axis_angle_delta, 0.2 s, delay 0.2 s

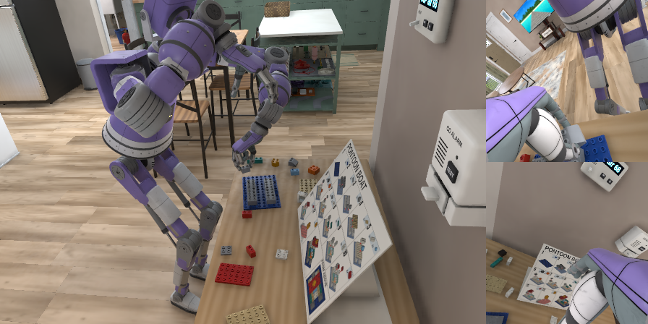R 443 -153 420, 0 0 -100, 100 0 0, 96, tips 15 -12 123, 21 106 124, 4 106 125, -13 107 122. L 329 1 79, 5 -6 -100, 75 66 -1, 15, tips 17 -26 124, 16 -67 125, 7 -45 63, -10 -43 56. Base. Camera 789 -979 761, -37 77 -52, 92 39 -7

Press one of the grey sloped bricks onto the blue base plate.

right position: 0.0 0.0 0.0
left position: 1.0 1.3 -2.2; rotation: 0.19 0.12 -0.97 15.0; gripper: 0.0; thumb: 0.1 -1.7 -0.5; index: 0.2 1.7 -0.5; middle: 0.0 0.0 0.0; ring: 0.0 0.0 0.0
base: 0.0 0.0 0.0
